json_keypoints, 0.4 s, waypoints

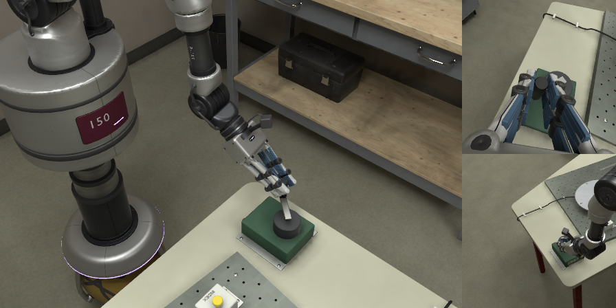R 603 158 917, 75 11 -65, 15 -99 0, 19. Camera 1025 -458 1741, -49 52 -70, 74 67 -2
{"arm": {"points": [512.6, 144.8, 994.2, 600.2, 177.6, 916.4, 606.0, 138.8, 916.6]}}

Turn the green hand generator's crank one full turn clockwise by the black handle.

{"arm": {"points": [566.5, 162.5, 993.6, 655.3, 188.1, 916.4, 658.8, 168.4, 916.4]}}
